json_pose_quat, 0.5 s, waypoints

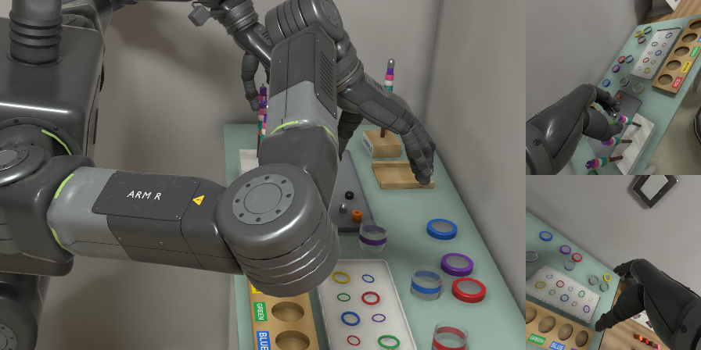R 470 -98 1055, 0 0 -100, 100 0 0, 96, tips 15 -12 123, 21 106 124, 4 106 125, -13 107 122, -28 104 102. L 365 290 964, -1 0 -100, -88 48 1, 19, tips 16 -30 124, 24 -64 125, 6 -64 125, -9 -40 64, -22 -39 58. Base. Camera 235 -1071 1584, 8 87 -48, 100 -7 4
{"right": {"position": [0.470, -0.098, 1.055], "rotation": [0.000, -0.707, -0.707, 0.001], "gripper": 0.096, "thumb": [0.015, -0.012, 0.123], "index": [0.021, 0.106, 0.124], "middle": [0.004, 0.106, 0.125], "ring": [-0.013, 0.107, 0.122], "little": [-0.028, 0.104, 0.102]}, "left": {"position": [0.365, 0.290, 0.964], "rotation": [0.003, 0.509, -0.861, -0.004], "gripper": 0.019, "thumb": [0.016, -0.030, 0.124], "index": [0.024, -0.064, 0.125], "middle": [0.006, -0.064, 0.125], "ring": [-0.009, -0.040, 0.064], "little": [-0.022, -0.039, 0.058]}, "base": [0.000, 0.000, 0.000]}

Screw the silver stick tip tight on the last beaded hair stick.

{"right": {"position": [0.471, -0.098, 1.055]}, "left": {"position": [0.365, 0.289, 0.963], "rotation": [0.004, 0.873, -0.488, -0.004], "index": [0.024, -0.063, 0.125], "middle": [0.006, -0.063, 0.125], "ring": [-0.009, -0.040, 0.065], "little": [-0.021, -0.039, 0.060]}}
